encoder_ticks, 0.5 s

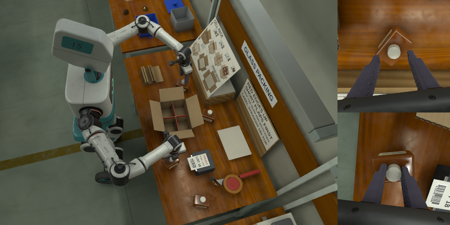R joints 112 61 -119 100 -80 78 -70, 457 -344 947, -1 2 -100, 97 26 0, 29. L joints 103 29 -109 74 -80 79 -116, 579 200 963, 8 3 -100, -36 93 0, 56. Torso joints 383. Base. Camera 339 -853 2454, 7 47 -88, 100 -7 5
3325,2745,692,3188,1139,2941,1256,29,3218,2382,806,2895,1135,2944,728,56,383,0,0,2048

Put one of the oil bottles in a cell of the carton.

3461,2672,749,3168,1196,3075,1149,0,3221,2382,807,2895,1137,2946,727,56,380,0,0,2048
